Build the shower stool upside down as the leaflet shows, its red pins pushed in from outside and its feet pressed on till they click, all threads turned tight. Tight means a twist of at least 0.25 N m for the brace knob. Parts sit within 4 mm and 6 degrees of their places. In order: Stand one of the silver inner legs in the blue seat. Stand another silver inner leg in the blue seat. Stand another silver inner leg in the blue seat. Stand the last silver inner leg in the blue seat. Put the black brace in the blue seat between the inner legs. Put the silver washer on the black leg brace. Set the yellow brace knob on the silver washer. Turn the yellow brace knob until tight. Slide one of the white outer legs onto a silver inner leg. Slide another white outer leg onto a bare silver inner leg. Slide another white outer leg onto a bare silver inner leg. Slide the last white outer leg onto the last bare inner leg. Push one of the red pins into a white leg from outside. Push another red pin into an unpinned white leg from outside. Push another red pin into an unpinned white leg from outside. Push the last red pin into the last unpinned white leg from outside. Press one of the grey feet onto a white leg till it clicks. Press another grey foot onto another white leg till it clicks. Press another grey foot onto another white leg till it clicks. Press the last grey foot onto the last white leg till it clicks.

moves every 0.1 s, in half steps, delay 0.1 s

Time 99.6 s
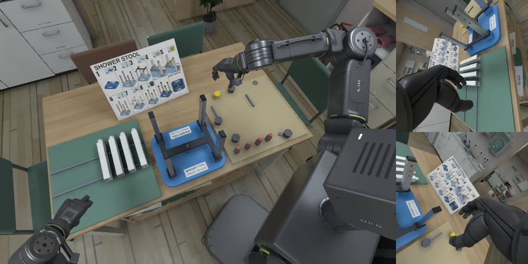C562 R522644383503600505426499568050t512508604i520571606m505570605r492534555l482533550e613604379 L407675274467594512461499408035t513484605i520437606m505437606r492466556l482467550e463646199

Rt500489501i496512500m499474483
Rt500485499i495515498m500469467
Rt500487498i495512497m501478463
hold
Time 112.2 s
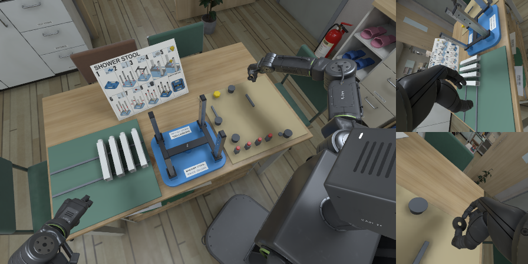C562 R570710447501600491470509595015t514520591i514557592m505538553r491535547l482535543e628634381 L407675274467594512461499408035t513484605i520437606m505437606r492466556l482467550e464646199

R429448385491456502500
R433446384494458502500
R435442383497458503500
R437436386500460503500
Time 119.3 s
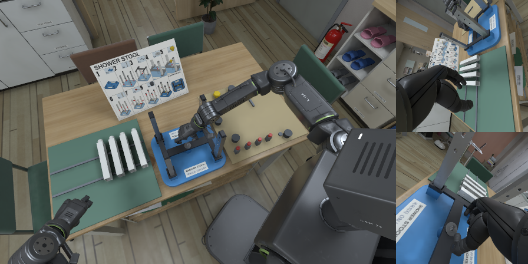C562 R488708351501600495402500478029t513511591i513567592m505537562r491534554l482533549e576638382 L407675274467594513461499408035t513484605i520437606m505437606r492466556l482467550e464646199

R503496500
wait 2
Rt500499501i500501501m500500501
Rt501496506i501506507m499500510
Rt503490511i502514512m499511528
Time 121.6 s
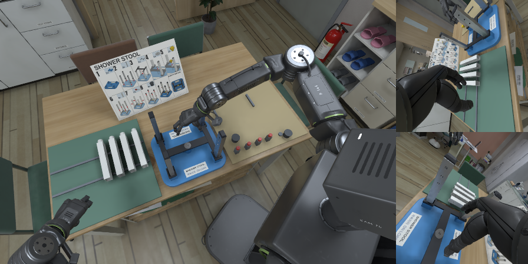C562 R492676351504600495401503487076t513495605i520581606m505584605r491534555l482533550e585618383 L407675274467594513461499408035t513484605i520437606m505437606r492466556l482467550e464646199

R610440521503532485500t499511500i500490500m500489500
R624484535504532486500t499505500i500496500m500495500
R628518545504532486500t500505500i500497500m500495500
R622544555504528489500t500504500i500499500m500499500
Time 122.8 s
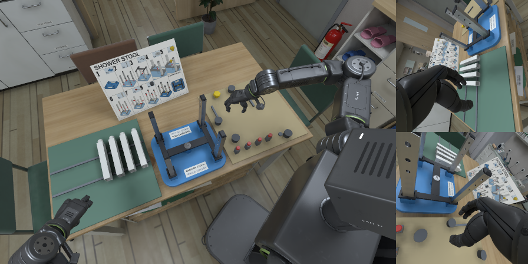C562 R544686383512599497404512527047t513510604i520570605m505569605r492534556l482533551e637631377 L407674274467594513461499408035t513484605i520437606m505437606r492466556l482467550e464646199

R529552626504508505500
R507548629503508503500e469496515 Le498500501
R488546631503506503500e442490530
R467544628501506502500e412488538
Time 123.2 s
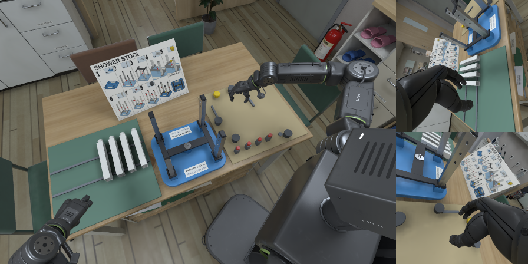C562 R548696405510599497406510531047t513510604i520570605m505569605r492534556l482533551e634632378 L407674274467594512461499408035t513484605i520437606m505437606r492466556l482467550e463646199

R451544623500508500500
R434550611499510496500
R425556601498512494500
R424562581498512494500
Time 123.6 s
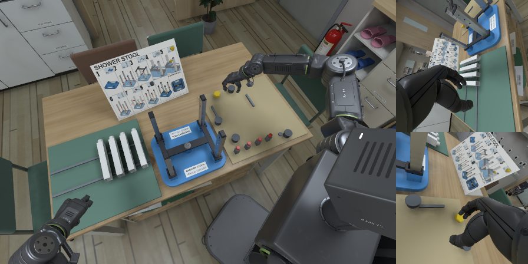C562 R540704426511599495407512536047t513510604i520570605m505569605r492534556l482533551e613633385 L407674274467594512461499408035t513484605i520437606m505437606r492466556l482467550e464646199

R430564560499512493500
R448558535501512494500
R467546517502510496500
R484528506
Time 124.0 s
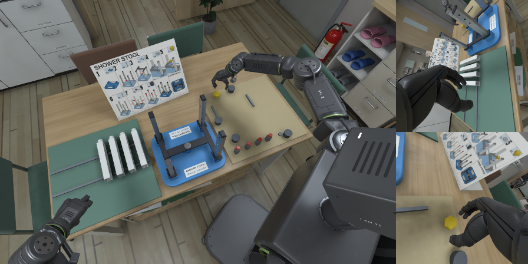C562 R529715436515599492411517542047t513510604i520570605m505569605r492534556l482533551e595640385 L407675274467594512461499408035t513484605i520437606m505437606r492466556l482467550e464646199

R492514499
hold
hold
hold
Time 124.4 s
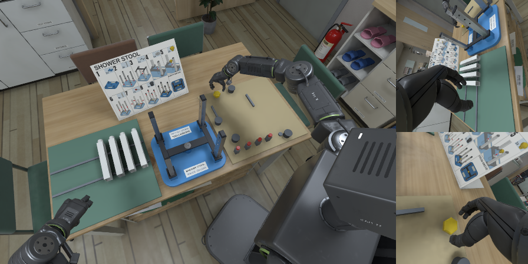C562 R528718437515599492411517543047t513510604i520570605m505569605r492534556l482533551e593642385 L407674274467594512461499408035t513484605i520437606m505437606r492466556l482467550e464646199

hold
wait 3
R502498496
hold
hold
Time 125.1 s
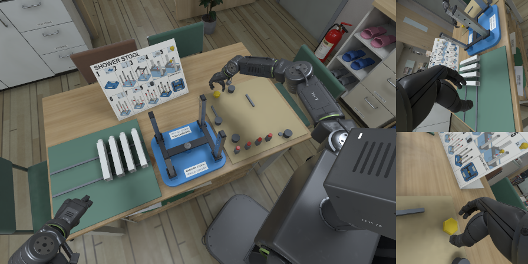C562 R527718436515599493412517543047t513510604i520570605m505569605r492534556l482533551e593641385 L407675274467594512461499408035t513484605i520437606m505437606r492466556l482467550e464646199

hold
R499518498
R499538498499500498500
R499552498
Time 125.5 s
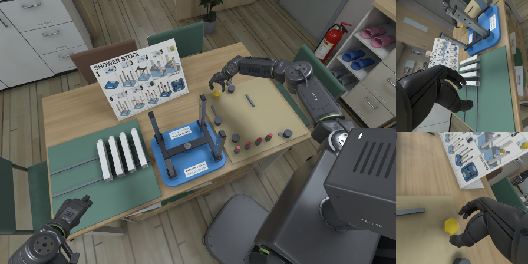C562 R527720436515599492412517543047t513510604i520570605m505569605r492534556l482533551e592643385 L407674274467594512461499408035t513484605i520437606m505437606r492466556l482467550e464646199

R500550500t500503500i500497500m500497500e470534488
R502536499t500505500i500495500m500495500e475520492
R502520499t500505500i500495500m500495500e486514493
Rt500504500i500495500m500495500e492508496
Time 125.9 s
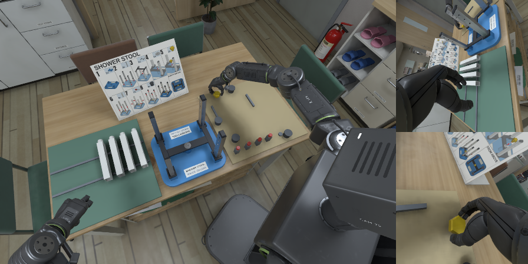C562 R527727436516598492412518543041t513513604i520566605m505566605r492534556l482533551e588647384 L407675274467594512461499408035t513484605i520437606m505437606r492466556l482467550e464646199

Rt500504500i500495500m500495500
Rt500504500i500495500m500495500
Rt500499500i500495500m501500500
Rt500504499i500498499m500498499l501500499
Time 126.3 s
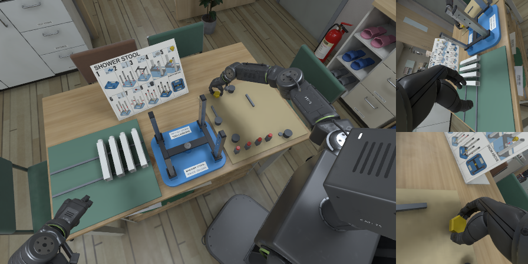C562 R527728436516598492412518543035t513514605i520561606m505562606r492534556l482533551e588648383 L407675274467594512461499408035t513484605i520437606m505437606r492466556l482467550e464646199

Rt501512498i499496499m500495498r500500498l501500498
Rt501520496i499494498m500491497
R503492497i499492498r500500497l500500498
R502466499t501518496i499491498m500491497l500500498
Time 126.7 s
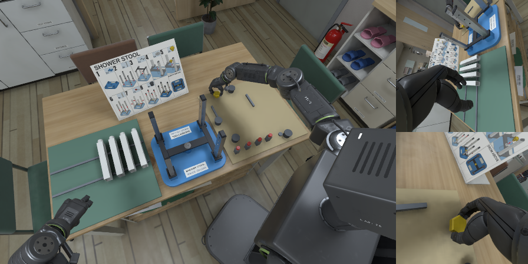C562 R527728436516598492412518543033t513516604i520561605m506562605r492534554l482533548e588648383 L407675274467594512461499408035t513484605i520437606m505437606r492466556l482467550e464646199

R500434497m499490497r500500498
R487402490r500500498l501500498
R469384478497502500500r500500498e509428508
R447380463496504498500
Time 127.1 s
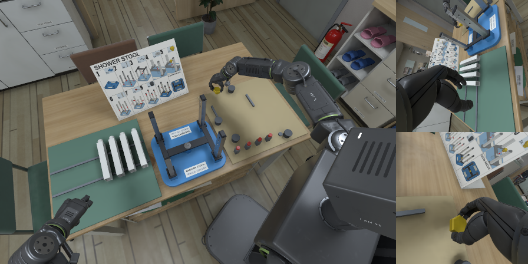C562 R525714435516598492412518544032t513516604i520561605m505561605r492533551l483533546e592639385 L407674274467594512461499408035t513484605i520437606m505437606r492466556l482467550e464646199

R434386451495506497500r500500498l500500498
R422396440495504497500
R416406432493504498500
R414418423492502496500m500491498r500501498l500501499e446454485
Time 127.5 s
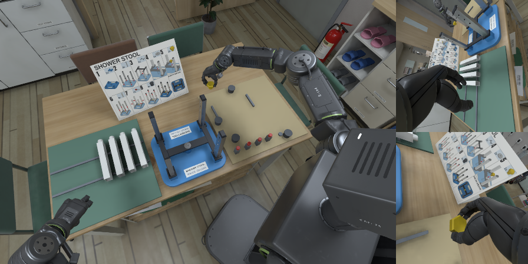C562 R514698427517598489413520545032t513516604i520561605m505561605r492533550l482533545e589630385 L407675274467594512461499408035t513484605i520437606m505437606r492466556l482467550e464646199

R415430415492502496500e436454482
R414444405493502495500
R418456397495502497500
R423472387495502497500
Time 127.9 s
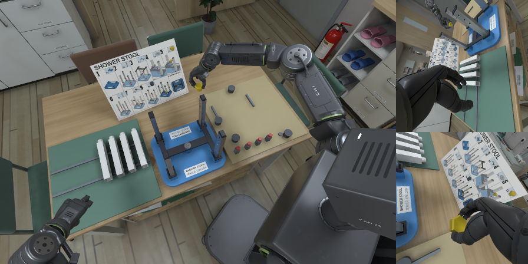C562 R497685410520597485415525546032t513516604i520561605m505561605r492534548l482534544e578620382 L407675274467594512461499408035t513484605i520437606m505437606r492466556l482467550e464646199

R429486382e441478476
R439502375496500498500e446482475
R449514371e449478472
R463526367500500500500
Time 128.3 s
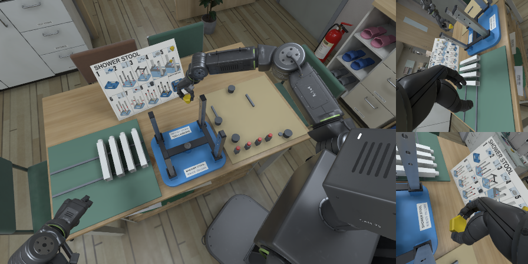C562 R485685389521596483415527546032t513516604i520561605m505561605r492534548l482534544e569616377 L407675274467594512461499408035t513484605i520437606m505437606r492466556l482467550e464646199

R479536367501500502500
R497544368505502503500e473498486
R511552372507502505500e476508489
R523556383509504508500e482526497
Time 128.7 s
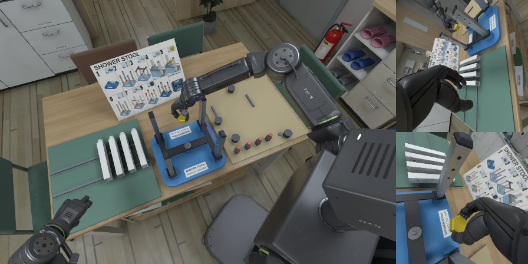C562 R483692367520597486415524547032t513516604i520561605m505561605r492534548l482534544e564614374 L407675274467594513461499408035t513484605i520437606m505437606r492466556l482467550e464646199

R529558396509504508500
R527550426508506506500
R522542454
R513528479
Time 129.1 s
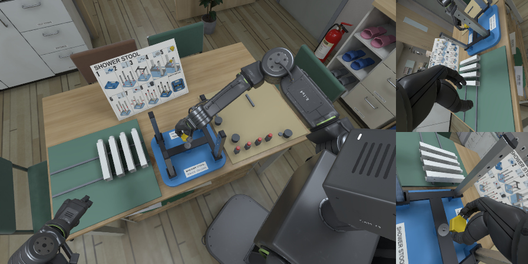C562 R487701352516598490416518551032t513516604i520561605m505561605r492534548l482534544e561618374 L407675274467594513461499408035t513484605i520437606m505437606r492466556l482467550e464646199

R508516491501502502500
R505506496
hold
hold
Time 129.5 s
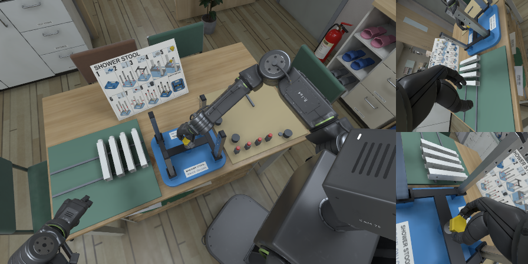C562 R488704351515598491416518552032t513516604i520561605m505561605r492534548l482534544e560619373 L407675274467594513461499408035t513484605i520437606m505437606r492466556l482467550e464646199

hold
hold
hold
R503498503
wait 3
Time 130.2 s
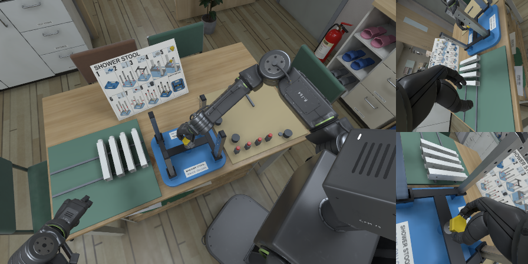C562 R488704351515598491416518552032t513516604i520561605m505561605r492534548l482534544e560619374 L407675274467594513461499408035t513484605i520437606m505437606r492466556l482467550e464646199

R504508499504500502500
R506516498507500502500
R505520496507498502500
R503520497507500502500
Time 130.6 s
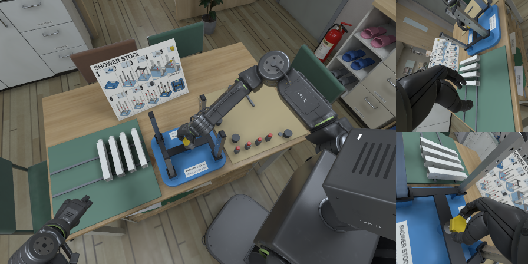C562 R488706351514599494416515552032t513516604i520561605m505561605r492534548l482534544e560620373 L407675274467594513461499408035t513484605i520437606m505437606r492466556l482467550e464646199

R504520499
R504518499
hold
R503504500
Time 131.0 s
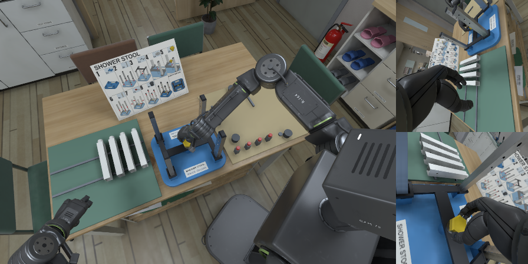C562 R488709351514599495416514552032t513517604i520561605m505562606r492534548l482534544e559622373 L407675274467594513461499408035t513484605i520437606m505437606r492466556l482467550e464646199

hold
hold
R504498502502538499500e483500488
R505498503503576497500t500517496r500501499l500501499
R507498505504606499500e452514467
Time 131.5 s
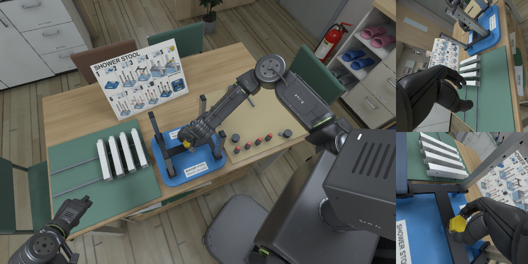C562 R488709351513599494422514561032t513517604i520561605m505562606r492534548l482534544e556623371 L407675274467594512461499408035t513484605i520437606m505437606r492466556l482467550e464646199

R508500504503614500500e445510458
R508500504503616500500e441502450
R508500504502610499500t500513498i500494499m500493498r500501500e447498451
R507498502502576499500t500505500i500498500m500498500e462498464
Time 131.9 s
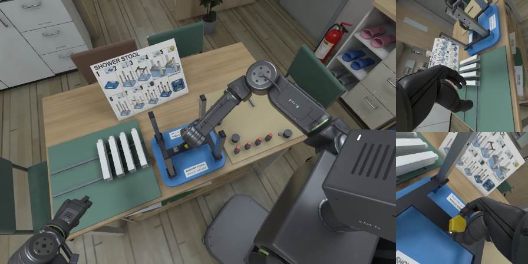C562 R488709351507599488477514596032t513516604i520560605m506561606r492535547l482535543e547623364 L407675273467594513461499408035t513484605i520437606m505437606r492466556l482467550e464646199

Rt500500499i500501500m500501500r500499500
R506498501500508500500t500499500i499502500m500502500r500499500
R503498500498488501500i500503500m500502500
R500498500495448504500t500499500i500503500m500503500
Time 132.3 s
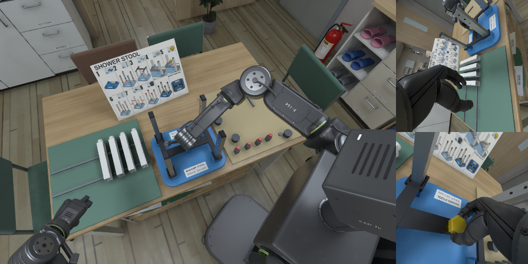C562 R489709351504599487501513599037t513513604i520562605m506563606r492535547l482535543e546623362 L407675274467594513461499408035t513484605i520437606m505437606r492466556l482467550e464646199

R498496501491406508500t500496500i500506500m500507500r500500501l500500501
R500496500489372506500t500495500i500506500r500500503l500499501
R500496497493356504500r500499503l500498504
R499498496497352503500t500499500r500499505l500499503e567516551
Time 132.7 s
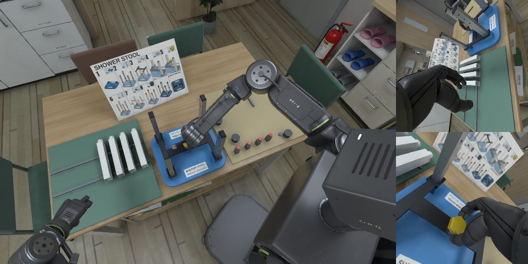C562 R488709352509599485459517590045t513510604i520567605m506569606r492535548l482535543e552621368 L407675274467594513461499408035t513484605i520437606m505437606r492466556l482467550e464646199

R499498496498352501500i500501500l501498503
R501498494500358503500r500500503l501499502
R502498496498366504500r499500503l501499502
R502498496498372504500e525532518
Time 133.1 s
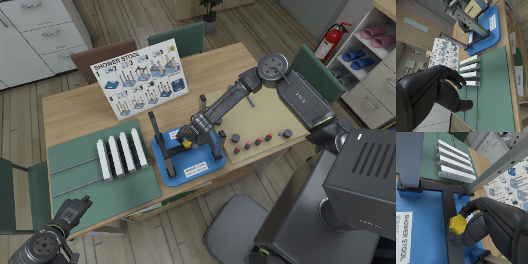C562 R488709351519598498403519517048t513509604i520569605m506570606r492534553l482532548e563623375 L407675274467594513461499408035t513484605i520437606m505437606r492466556l482467550e464646199

R500498497497376503500l500500501e525560518
R503498497497374503500l500500501
R506498498497366503500
R507498496497358503500t500504500i500496500m499495499l500501501
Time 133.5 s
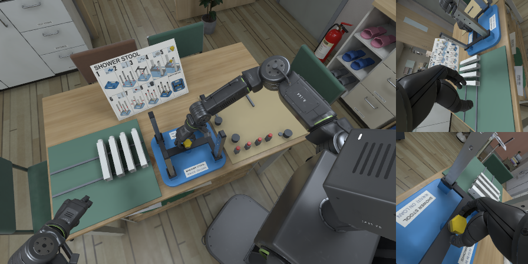C562 R488709351516598511418519446048t513509604i520569605m506570606r491533555l482532549e565634378 L407675274467594513461499408035t513484605i520437606m505437606r492466556l482467550e464646199

R507498496497352503500t500505500i500495500m499494499
R506498495496364501500t500505500i500495500e446538462
R505500496497410500500t500504500i500495500m500498500e453520468
R503500497500460500500t500504500i500495500m501501500
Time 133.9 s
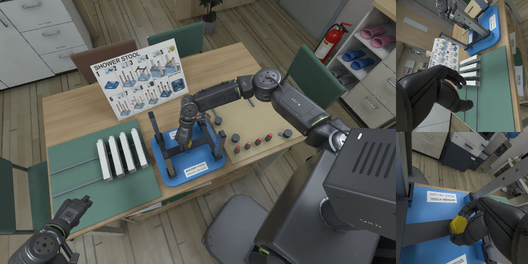C562 R488709350503599517484517403039t513513604i520564605m505566605r491534555l482533550e558641373 L407675274467594512461499408035t513484605i520437606m505437606r492466556l482467550e464646199

Rt500502500i500499500m501499500
R504500502501518502500t500508499i500498500m500497500r500500499l500500499
R501500502502562499500t500509498m500495499r500500497l501500498
R498500501502608499500t501509498i499497499e544474529
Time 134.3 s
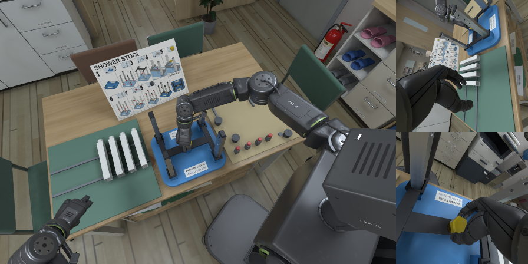C562 R488709350502599517488517402036t512515604i520562605m505565605r491534555l482533549e559641374 L407675274467594513461499408035t513484605i520437606m505437606r492466556l482467550e464646199

R497500503500636500500t501510498i499496499m500494498l501500498
R498498504500646503500t501511498i499495499m499493498r500500498l500500498e535438523
R499498506500642503500t501513498i499494499r500500498
R501500504498636501500t500515497i499492498m499491498r500500498l500500498e504442502
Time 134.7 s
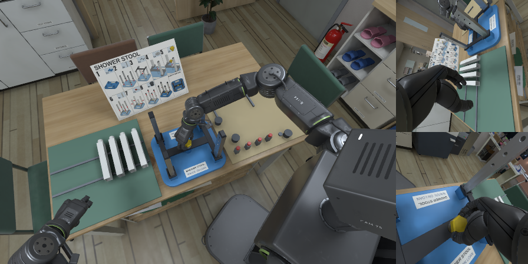C562 R488709350514598512423519439034t514517604i520562605m505565605r491533552l482533547e566632378 L407674273467594513461499408035t513484605i520437606m505437606r492466556l482467550e464645199

R502500506498636501500t499514497r500500498e504484502
R502500509501642502500r500500498l501501498
R503498510501648502500r500501498
R505498509503650503500r500501498l500501498
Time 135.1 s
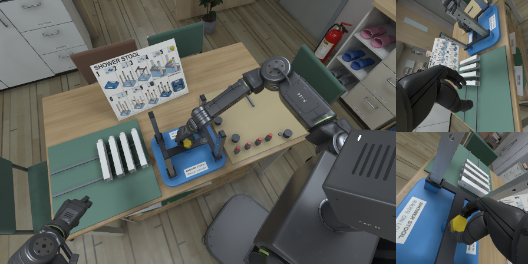C562 R488709350518598497403519515034t514517604i520562605m505565604r492533550l482534545e565630377 L407675273468594513461499408035t513484605i520437606m505437606r492466556l482467550e463646199

R506500508501650502500e449508469
R508500506503650500500e428478453
R509500505503648497500e407446431
R509498505503644497500t496514497i499493499m500493499r500501499l500501499e413452429
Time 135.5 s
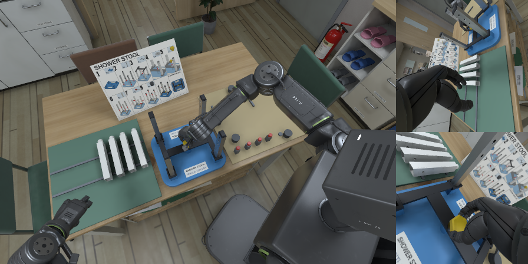C562 R488709351510598485441518579034t515517604i520562605m505564604r492534548l482534543e559631374 L407675274467594513461499408035t513484605i520437606m505437606r492466556l482467550e464646199

R509498505503604497500e443472449
R508498504502558499500
hold
Rt497517496i500495499r500501499
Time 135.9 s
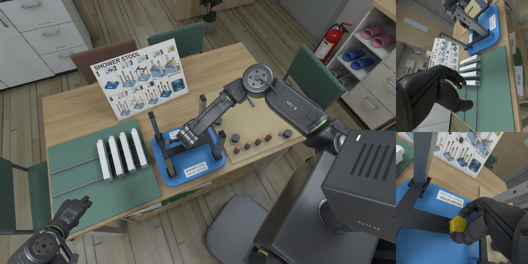C562 R488709351499599483504517598034t514515604i520560605m506563605r492535547l482535542e548625365 L407675274468594513461499408035t513484605i520437606m505437606r492466556l482467550e464646199

hold
Rt497514497i500497500m500496499r500501500
R507498502500496500500t499505500i499499500m500498500r500500501
R506498501t500499500i499500500m500501500
R506498501500494500500t500499500i499501500r500499500
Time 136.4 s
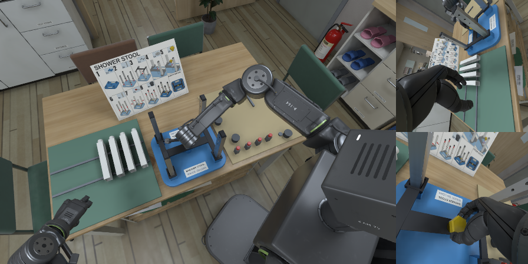C562 R488709351499599483505517598035t514514605i520560605m506563605r492536547l482535542e548625365 L407675274467594513461499408035t513484605i520437606m505437606r492466556l482467550e464646199

R504498499500488500500t500499500i500502500m500502500
R500498500500450500500t500498500i500503500m500503500
R497498500498406501500t499495500i500506500m500505500r500500501l500500501e530484524
R496498498498370501500t499496500i500506500r500499503l501498502
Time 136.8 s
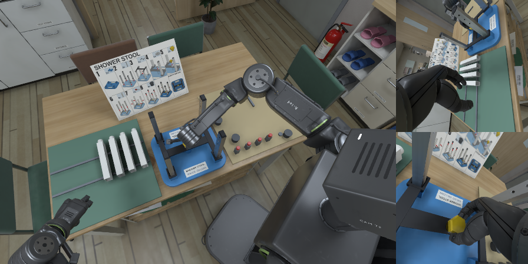C562 R488709351502599483489517598040t515512605i520563605m506565605r492535547l482535542e550623366 L407675274467594513461499408035t513484605i520437606m505437606r492466556l482467550e464646199

R499498496498356501500t499498500i500505500m500503500l500499503e557498544
R501498494500350500500t499500500r500499505l500498505
R501498494500350503500e561516543
R502498496500356503500r500500503l500500503e551516533
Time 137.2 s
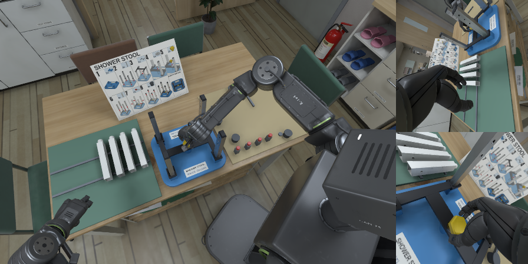C562 R488709351514598489426518565048t514509605i520569605m506569605r492534551l482534546e557622372 L407675274467594513461499408035t513484605i520437606m505437606r492466556l482467550e464646199

R502498496500362503500r500500503l501500501
R500498497500370503500r500500502l501500501
R500496497497374503500l500500501e524558517
R502496496497374503500l500500501
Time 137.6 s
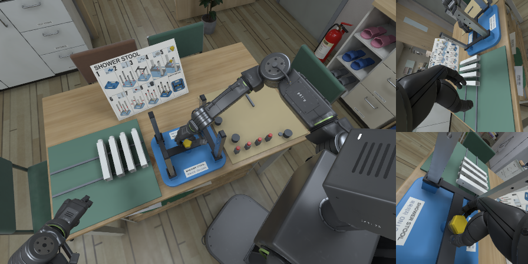C562 R488709351518598505404519480048t513509605i519569605m506569605r492534555l482533549e565627377 L407675274467594513461499408035t513484605i520437606m505437606r492466556l482467550e464646199

R506498498496366501500l500500501
R507500496498358501500t499503499i500496500m499496500
R507500496498352501500t499509499i500495500m499495500e448554468
R506498495497364503500t499505500i500495500e440536461
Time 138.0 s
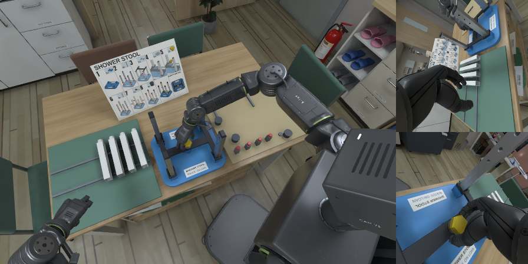C562 R488709351510598516447519417044t513511604i520567605m505567605r492534555l482533550e563640376 L407675274467594512461499408035t513484605i520437606m505437606r492466556l482467550e464646199

R505498496497410500500t500504500i500496500m500495500
R505500496497460500500t500499500i500496500m501500500
R504500499500492500500t500501500i500501500m501500500
R503500500501518502500t500509499i500498500m500498499r500500499l500500499
